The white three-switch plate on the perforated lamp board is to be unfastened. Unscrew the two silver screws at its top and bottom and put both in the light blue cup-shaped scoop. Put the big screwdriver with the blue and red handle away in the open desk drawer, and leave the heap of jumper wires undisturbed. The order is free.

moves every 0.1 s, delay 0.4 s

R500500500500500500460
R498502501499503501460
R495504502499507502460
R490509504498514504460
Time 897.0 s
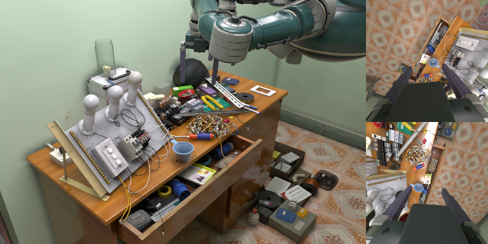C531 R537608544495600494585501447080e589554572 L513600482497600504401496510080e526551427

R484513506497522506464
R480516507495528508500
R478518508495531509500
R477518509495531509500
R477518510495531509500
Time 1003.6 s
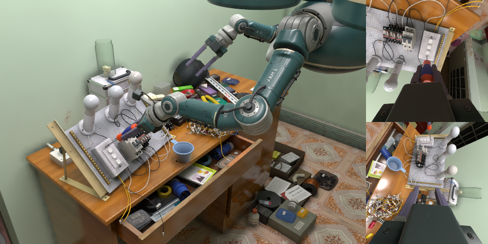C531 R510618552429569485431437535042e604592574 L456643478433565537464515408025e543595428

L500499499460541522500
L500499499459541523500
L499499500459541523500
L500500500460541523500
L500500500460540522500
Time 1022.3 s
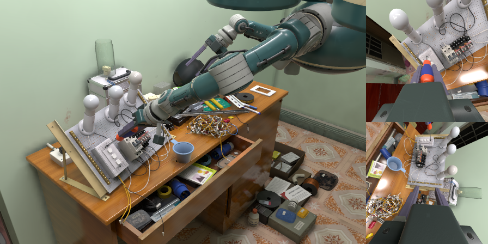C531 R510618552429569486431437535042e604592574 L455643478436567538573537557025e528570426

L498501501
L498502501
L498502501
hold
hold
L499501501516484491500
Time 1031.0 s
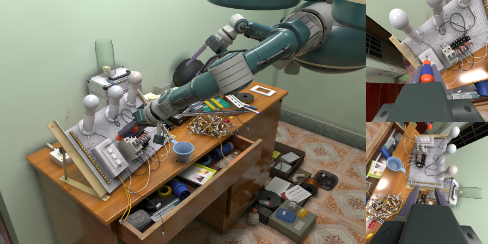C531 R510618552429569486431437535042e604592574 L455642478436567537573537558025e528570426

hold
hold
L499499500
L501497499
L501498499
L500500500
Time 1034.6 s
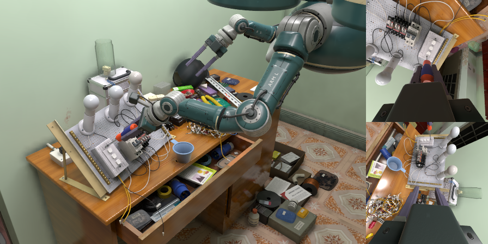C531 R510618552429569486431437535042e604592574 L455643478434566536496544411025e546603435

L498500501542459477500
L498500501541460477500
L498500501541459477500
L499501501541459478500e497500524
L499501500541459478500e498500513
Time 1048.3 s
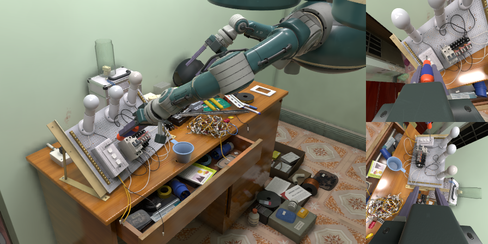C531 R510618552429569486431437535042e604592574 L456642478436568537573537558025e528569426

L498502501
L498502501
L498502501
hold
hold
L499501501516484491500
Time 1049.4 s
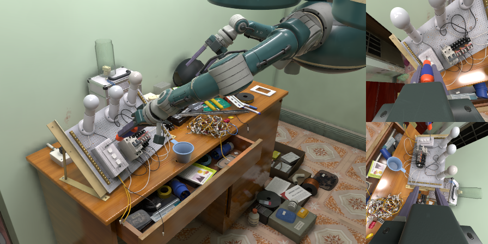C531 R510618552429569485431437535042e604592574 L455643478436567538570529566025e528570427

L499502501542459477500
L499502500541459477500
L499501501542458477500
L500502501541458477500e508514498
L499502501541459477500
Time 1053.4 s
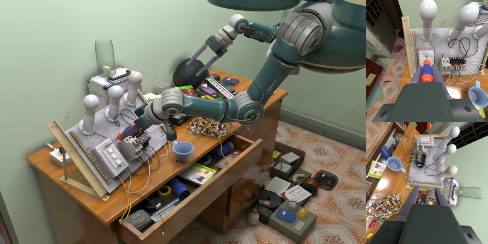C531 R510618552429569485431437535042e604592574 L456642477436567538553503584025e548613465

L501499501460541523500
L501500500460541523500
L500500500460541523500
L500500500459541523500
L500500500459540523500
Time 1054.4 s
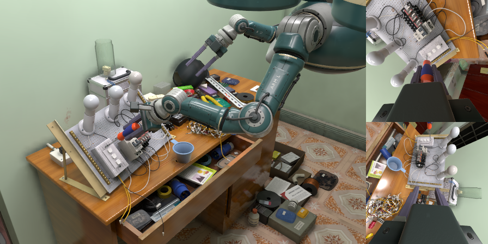C531 R510618552429569485431437535042e604592574 L457642478433566535513556418025e547603434

L500500500460540522500
L500500500460540522500
L500499499459541523500
L500499499460541522500
L499499499460541522500
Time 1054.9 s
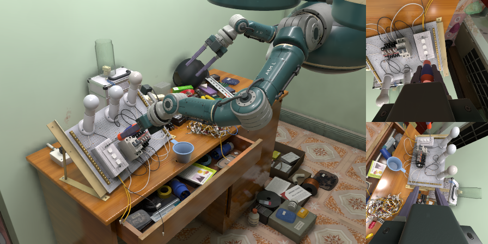C531 R510618552429569485431437535042e604592574 L457642478433564537439481423025e540589424

L499499499460540522500
L500500500459540523500
L500500500459541523500
L499499500459541523500
L499499500459541523500
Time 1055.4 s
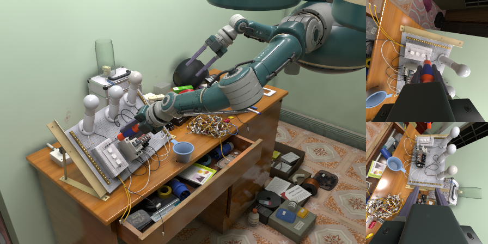C531 R510618552429569486431437535042e604592574 L456642477435564540434426512025e533576423

L500499501460540522500
L500500501459541523500
L500499500459541523500
L500500500459541523500
L500500500462538521500
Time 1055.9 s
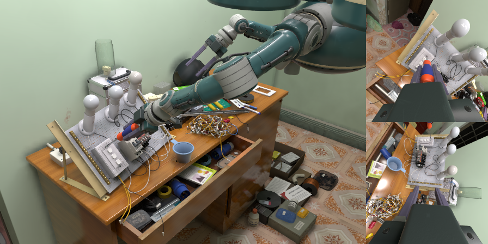C531 R510618552429569486431437535042e604592574 L456642477436566539503451587025e530571424

L499501501476524514500
L498501502490510506500
hold
hold
hold
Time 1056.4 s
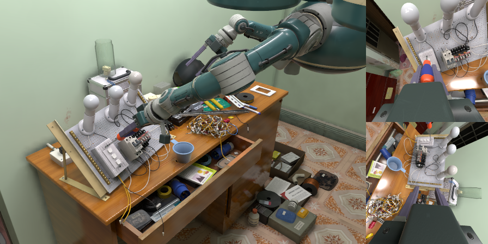C531 R510618552429569486431437535042e604592574 L456642477436567538569528567025e529569425

L499501500
L498502501
L498502501
L498502501
hold
hold
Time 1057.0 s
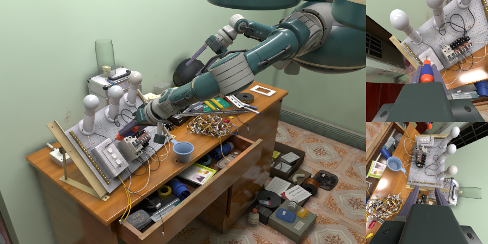C531 R510618552429569486431437535042e604592574 L456642478436567537573537558025e528570426

L499501501516484491500
L499501501532467482500
L499501500540460478500
L499501500541459477500
L499501500542459477500
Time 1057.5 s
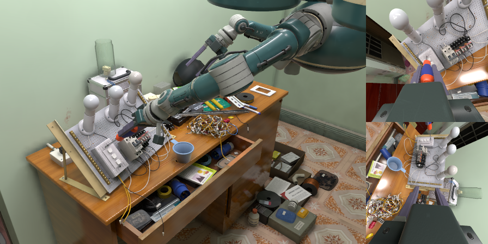C531 R510618552429569485431437535042e604592574 L455643478436567538573537558025e528570426

L499501501541458476500
L499501501541458477500
L499502500541459477500
L499502500542458477500e507512498
L499502501542458477500
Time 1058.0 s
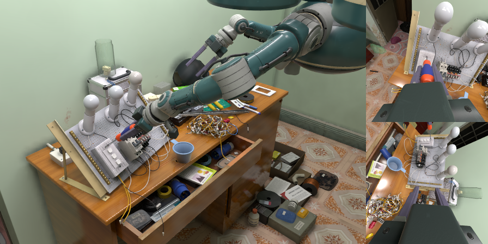C531 R510618552429569485431437535042e604592574 L455643478436566539521466592025e530572425

L500502501541458477500
L500502501542459477500
L499502501542459477500e512523502
L499502501541459477500
L499501501541458476500
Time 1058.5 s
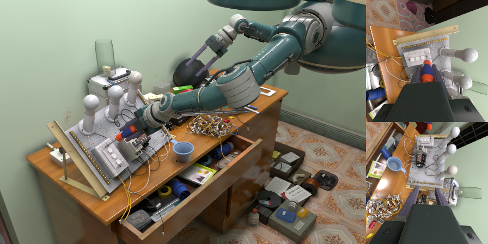C531 R510618552429569485431437535042e604592574 L455643478435565539444424533025e533577424

L500502501541458477500
L500502501542458477500
L500501501542458477500
L499501502541459476500
L499501502541459477500
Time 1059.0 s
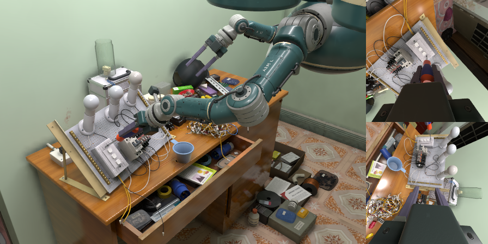C531 R510618552429569486431437535042e604592574 L456643478433564538431465437025e540589425

L499501502541459477500
L499501502541459477500
L499501501541459477500
L499501501542459477500
L499501501542459477500
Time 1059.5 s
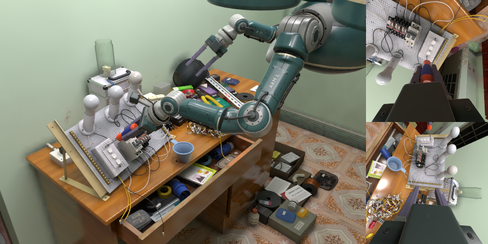C531 R510618552429569486431437535042e604592574 L456643478433566536496544411025e547605436

L498500501541459477500
L498500501541459477500
L498500501541459477500
L498501501541459477500e496499518
L498501500542459477500e497498508
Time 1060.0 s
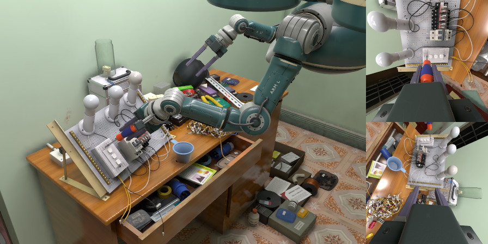C531 R510618552429569486431437535042e604592574 L456643478435567536566573483025e549612451

L498501500542459478500
L498501500539461479500
L498501501525475486500
hold
L498501501502498499500
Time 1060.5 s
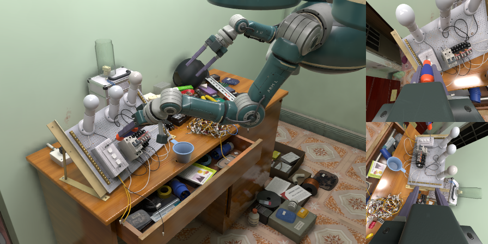C531 R510618552429569485431437535042e604592574 L455642478436567538564520574025e548612463

hold
hold
L501498499
L504497498497503502500
L504496498483517509500
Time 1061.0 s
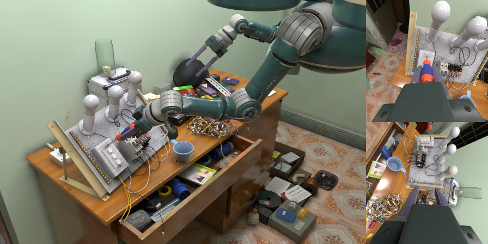C531 R510618552429569485431437535042e604592574 L455642478436567539532477592025e546611469

L502498499468532518500
L500499499461539522500
L500500500460540523500
L500499500460541523500
L500499501460541523500
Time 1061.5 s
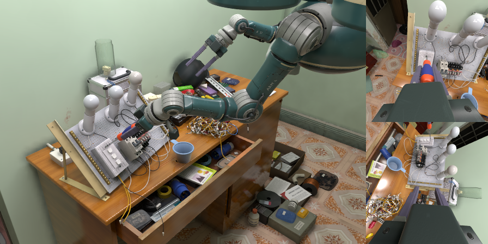C531 R510618552429569486431437535042e604592574 L457642477436567538541487590025e548612467

L500499500460541523500
L500500500460541523500
L500500500459541523500
L501500500459541523500
L501500500460541523500
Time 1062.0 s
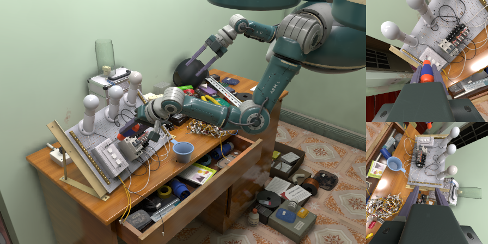C531 R510618552429569485431437535042e604592574 L456641477436567536576560525025e549612452

L500500500460541522500
L500500500460540523500
L500500500460541523500e488472476
L501500500459541523500
L500500499459541522500
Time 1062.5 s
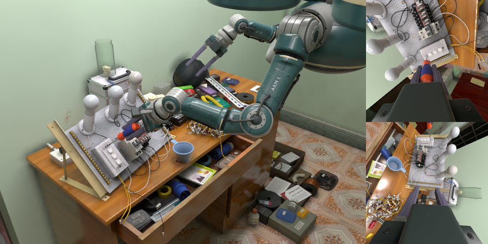C531 R510618552429569485431437535042e604592574 L457642478434566536529566431025e548605436

L500500500460540522500
L499500499460540523500
L500500499460540523500
L500499499460540522500
L499499500460540522500
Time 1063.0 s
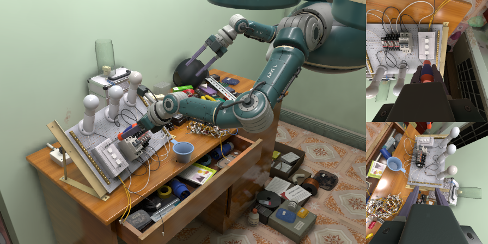C531 R510618552429569485431437535042e604592574 L457642478433565537450498413025e542591425

L499499499460540522500
L500500500460541522500
L500499500459541522500
L499499500459540523500
L500499500459540523500
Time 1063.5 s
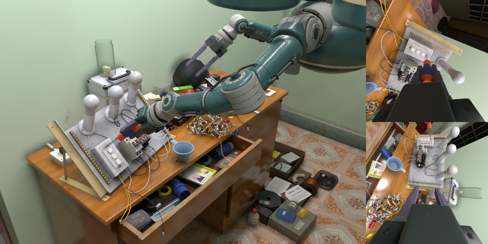C531 R510618552429569486431437535042e604592574 L457642477434564539428431491025e535578423

L500500500460540522500
L500499500460541522500
L500500500459541523500
L500500500459540523500
L500500501459540523500
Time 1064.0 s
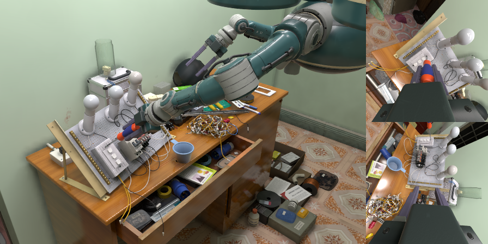C531 R510618552429569486431437535042e604592574 L456642477435566539486440579025e531571424

L500499501462538521500
L499500501476525513500
L498501501490510505500
hold
hold
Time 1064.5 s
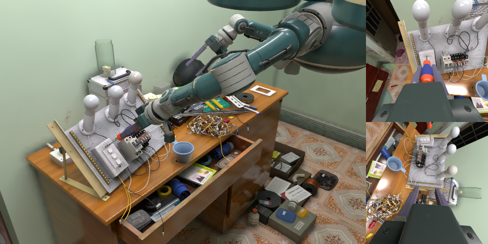C531 R510618552429569486431437535042e604592574 L456641477436567538561514578025e529569425

L500500500
hold
hold
L499501501
L498502501
L497502501
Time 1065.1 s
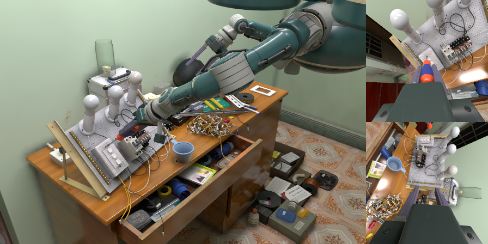C531 R510618552429569486431437535042e604592574 L456642478436568537573537558025e528569426

L497502501
L498502502500500501500
L498502502
hold
hold
L499499501
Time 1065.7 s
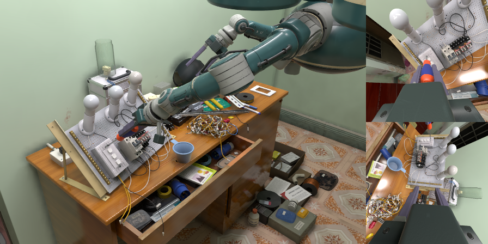C531 R510618552429569485431437535042e604592574 L456642478436568537573537558025e528570426

L501497500
hold
L500500499
L498501500
L497502501
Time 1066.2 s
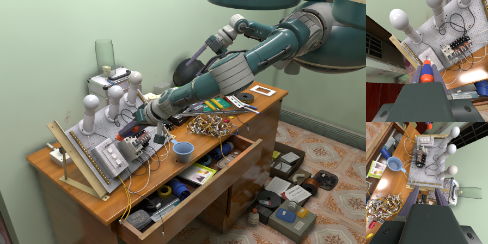C531 R510618552429569486431437535042e604592574 L456642478436567537573537558025e528570426

hold
hold
hold
L499500501516484491500
L499501501532468482500
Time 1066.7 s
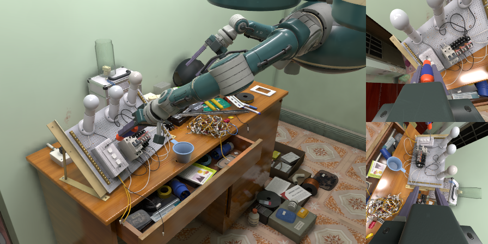C531 R510618552429569486431437535042e604592574 L455642478436567537573537558025e528570426

L499501500540460478500
L499501500541459477500
L499501500542459477500
L499501500542459477500
L499501501541459477500
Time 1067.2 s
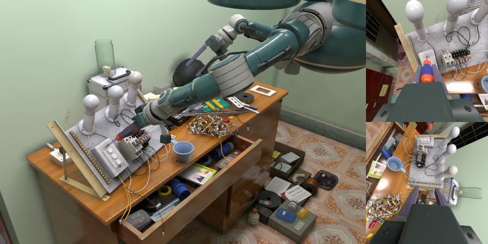C531 R510618552429569485431437535042e604592574 L455642478436567538556507583025e529571426

L499501501541459477500
L499501501541458477500
L499501501541459478500e508514498
L499501501541459478500
L499501501541459478500
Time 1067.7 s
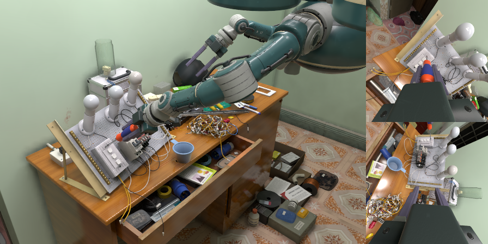C531 R510618552429569485431437535042e604592574 L455643478436566539478435573025e531573425

L499501501542459477500
L499501501542458477500
L499501501542458477500
L500501502541458478500
L500501502541459478500e515531516
